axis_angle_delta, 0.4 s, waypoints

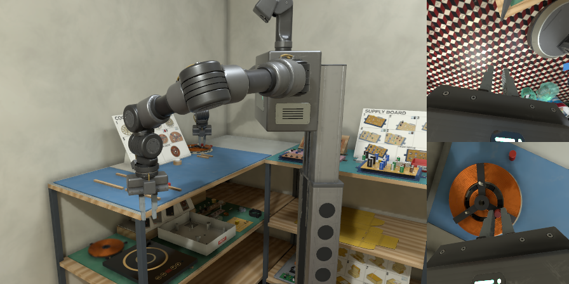R 385 -684 896, 2 -38 -92, -100 -4 0, 15. L 499 401 913, 0 0 -100, -94 -35 0, 20. Base. Camera 305 1314 1312, 1 -98 -20, -100 -1 -1

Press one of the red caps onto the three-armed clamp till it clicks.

right position: 0.0 -0.2 -0.8; rotation: 0.96 0.29 0.04 0.5; gripper: 0.7
left position: 0.1 -0.2 0.1; rotation: 0.81 0.58 -0.03 0.1
base: 0.0 0.0 0.0
